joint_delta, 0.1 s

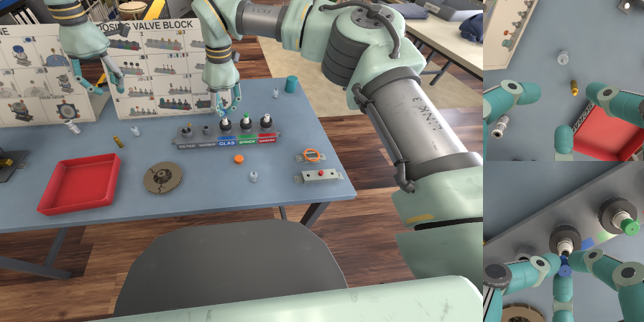R joints 102 5 -98 63 -111 108 -8, 582 -3 118, 0 0 -100, -86 -51 0, 8, tips 0 -11 145, 12 6 147, -10 5 145. L joints 115 28 -120 53 -98 109 -134, 627 299 187, 0 0 -100, -47 -88 0, 45, tips 0 31 147, 26 -16 146, -26 -15 147. Torso joints 300. Base. Head -6 52. Camera 102 -6 487, 61 -6 -79, -10 -99 0

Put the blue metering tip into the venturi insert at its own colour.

R500503500504500500502492t499505498i493496496m507495496 L500500500500500500500499t500500500i500500500m499501500 B500500500 E501500
